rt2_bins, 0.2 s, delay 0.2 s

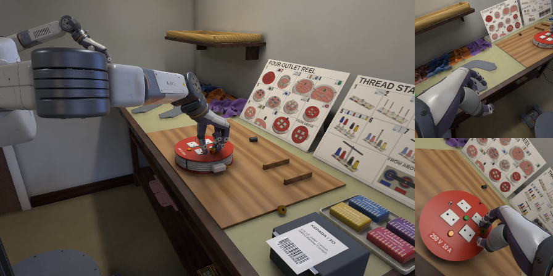R 569 -337 873, -1 -1 -100, 99 12 -1, 26, tips 15 26 124, 24 67 126, 6 67 125, -10 40 66, -21 40 59. L 422 359 1030, -10 -36 -93, -97 23 2, 27, tips 15 -14 124, 21 -77 125, 6 -34 76, -9 -32 67, -20 -34 61. Base. Camera 162 -966 1225, 49 78 -39, 85 -53 0

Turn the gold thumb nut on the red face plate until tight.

0 128 127 128 127 128 183 186 128 128 128 128 128 128 128 128 128 128 128 128 128 128 128 128 128 128 128 128 128 184 128 128 128 128 128 128 128 128 128 128 128 128 128 128 128 128 128 128
